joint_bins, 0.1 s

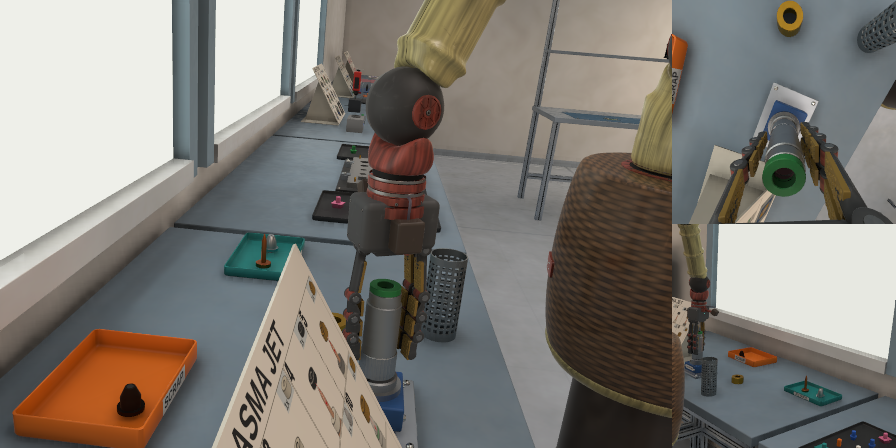R joints -44 27 38 87 1 28 -81, 430 388 109, -1 0 -100, -82 -57 1, 54. Torso joints 347. Camera 349 1022 460, 21 -92 -31, -97 -25 8

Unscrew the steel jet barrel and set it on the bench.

128 127 128 129 128 128 174 104 128
